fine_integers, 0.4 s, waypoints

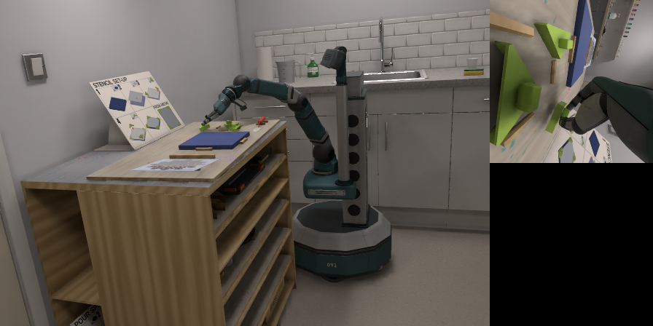R 456 574 903, 79 20 -58, -25 97 0, 9, tips 15 29 124, 15 61 125, 6 44 63. Base. Camera -269 2196 1227, 32 -91 -28, -95 -30 -9
45595,57374,90302,-2784,21804,1428,893,1517,2854,12413,1544,6094,12526,645,4401,6291,0,0,0

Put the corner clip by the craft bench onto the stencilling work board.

45595,57374,89302,-2666,21802,1372,836,1522,2759,12410,1544,6203,12526,636,4402,6283,8,1,1
